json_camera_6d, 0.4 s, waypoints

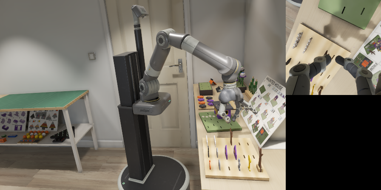R 459 122 1092, 18 92 34, 94 -26 21, 9, tips 0 -17 176, 30 125 157, 0 15 178, -30 125 157. Base. Camera 649, -12 -94 -31
{"arm": {"position": [0.459, 0.122, 1.092], "rotation": [-0.279, -0.282, 0.918, 0.944, -0.256, 0.209], "gripper": 0.009, "thumb": [0.000, -0.017, 0.176], "index": [0.030, 0.125, 0.157], "middle": [0.000, 0.015, 0.178], "ring": [-0.030, 0.125, 0.157]}, "base": [0.000, 0.000, 0.000]}

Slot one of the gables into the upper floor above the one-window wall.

{"arm": {"position": [0.425, 0.196, 0.964], "rotation": [0.196, -0.331, 0.923, 0.962, -0.118, -0.247], "gripper": 0.009, "thumb": [0.000, -0.017, 0.176], "index": [0.030, 0.125, 0.157], "middle": [0.000, 0.015, 0.178], "ring": [-0.030, 0.125, 0.156]}, "base": [0.000, 0.000, 0.000]}
